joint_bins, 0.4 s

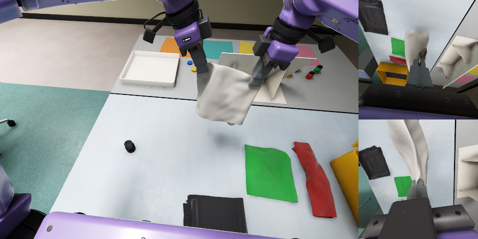R joints 124 44 78 94 -21 -116 -1, 494 -170 383, 0 13 -99, 100 0 0, 3. L joints 148 12 46 83 10 -78 -30, 493 -19 417, 0 -40 -92, 100 0 1, 3. Torso joints 719. Base. Head 6 54. Camera 123 7 684, 58 6 -81, 10 -100 0

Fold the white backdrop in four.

125 136 142 133 136 140 128 8 142 125 132 111 144 91 148 17 127 128 128 128 128 128
